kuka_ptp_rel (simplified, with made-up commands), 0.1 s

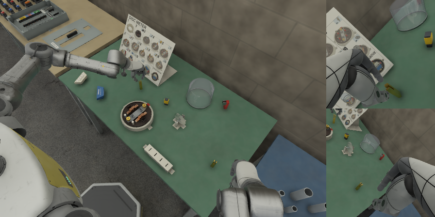R joints 56 107 -66 127 93 -35 8, 525 -436 313, 0 0 -100, 87 50 0, 9, tips 16 32 134, 17 69 136, 7 46 80, -11 44 71. L joints 54 58 -75 91 48 -38 44, 729 291 100, 0 0 -100, -95 32 0, 11, tips 15 -31 135, 16 -70 135, 7 -47 80, -11 -44 71. Torso joints 869. Base. Camera 230 -372 1044, 39 36 -84, 68 -73 1

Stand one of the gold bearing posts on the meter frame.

R: GRIP(8.8)
L: PTP_REL {A1 -0.65, A2 -0.73, A3 0.02, A4 -0.82, A5 -0.80, A6 0.46, A7 0.15}
L: GRIP(11.1)
